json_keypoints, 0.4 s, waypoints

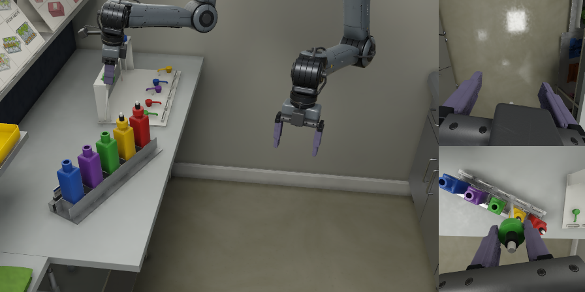R 503 -275 381, 12 -15 -98, -63 -77 4, 39. L 343 352 359, 16 7 -98, 42 -91 0, 94. Base. Camera 1275 989 1183, -57 -57 -60, -71 70 1
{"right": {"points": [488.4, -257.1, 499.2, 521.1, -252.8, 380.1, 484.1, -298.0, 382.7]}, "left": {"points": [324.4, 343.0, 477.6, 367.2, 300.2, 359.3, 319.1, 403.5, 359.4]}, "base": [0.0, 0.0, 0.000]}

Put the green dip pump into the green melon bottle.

{"right": {"points": [522.0, -215.3, 494.3, 539.6, -222.9, 375.3, 532.2, -242.9, 377.5]}, "left": {"points": [324.3, 343.0, 477.6, 367.1, 300.0, 359.4, 319.0, 403.4, 359.3]}, "base": [-0.1, -0.1, 0.000]}
